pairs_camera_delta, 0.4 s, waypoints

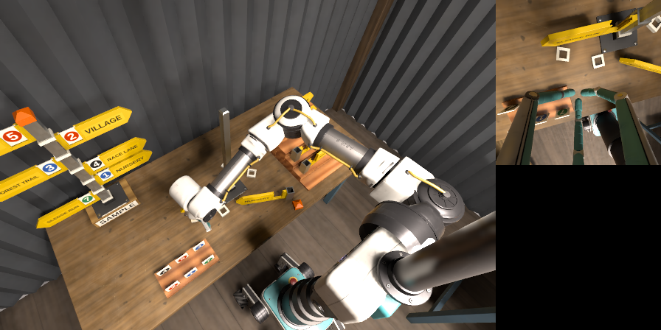R -159 217 983, 6 47 88, 99 6 -10, 13, tips 0 -14 198, 11 6 198, -10 6 198. Base. Camera 1104, 3 -53 -84

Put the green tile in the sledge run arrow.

position x=+1 y=+99 z=-42 rotation rx=+0.4 ry=-3.8 rz=-11.2 grip=+9 thumb thumb_x=+0 thumb_y=-3 thumb_z=+1 index index_x=+4 index_y=+3 index_z=+2 middle middle_x=-5 middle_y=+3 middle_z=+2 | base forward=+0 left=+0 turn_left=+0.0
